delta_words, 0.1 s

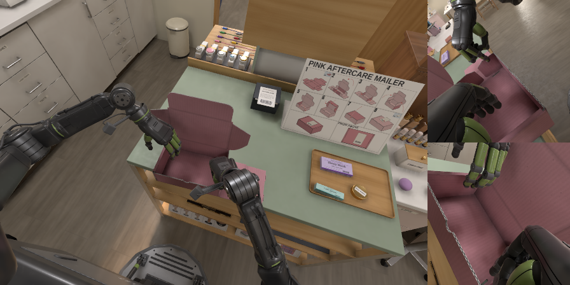R 43 643 277, 0 100 1, -27 -1 96, 0, tips 21 44 80, 18 48 125, 6 43 74, -10 40 66, -22 39 60. L -146 627 370, -2 100 -7, -93 0 36, 73, tips 15 -2 124, 21 -90 126, 4 -91 125, -13 -92 122, -27 -93 108. Base. Camera 1580, 5 83 55, 100 -5 0

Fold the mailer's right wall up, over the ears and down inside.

R left 1 down 21 near 7 tipaway 0t500500500i499500500m500500500r500500500l500500500 L right 25 up 20 away 2 tipaway 5 ccw 3 close 1t500500500i500500500m500500500r500500500l500500500 B500500500
